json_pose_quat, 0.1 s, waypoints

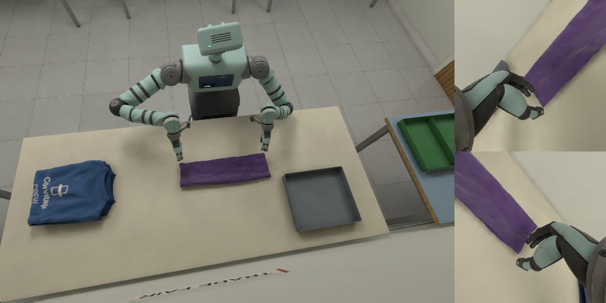R 466 -234 82, 0 0 -100, 100 0 0, 34, tips 13 16 105, 18 63 105, 4 63 105. L 470 214 83, 0 0 -100, -100 3 0, 34, tips 12 -16 105, 18 -63 105, 3 -63 105. Base. Camera 955 -130 1202, -39 12 -92, 15 99 6
{"right": {"position": [0.466, -0.234, 0.082], "rotation": [0.000, 0.706, 0.708, 0.001], "gripper": 0.034, "thumb": [0.013, 0.016, 0.105], "index": [0.018, 0.063, 0.105], "middle": [0.004, 0.063, 0.105]}, "left": {"position": [0.470, 0.214, 0.083], "rotation": [0.001, -0.697, 0.717, -0.001], "gripper": 0.034, "thumb": [0.012, -0.016, 0.105], "index": [0.018, -0.063, 0.105], "middle": [0.003, -0.063, 0.105]}, "base": [0.000, 0.000, 0.000]}

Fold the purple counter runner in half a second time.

{"right": {"thumb": [0.012, 0.017, 0.105], "index": [0.018, 0.062, 0.105]}, "left": {"position": [0.476, 0.213, 0.080], "rotation": [0.004, -0.658, 0.753, -0.004], "gripper": 0.035}, "base": [0.000, -0.001, 0.000]}
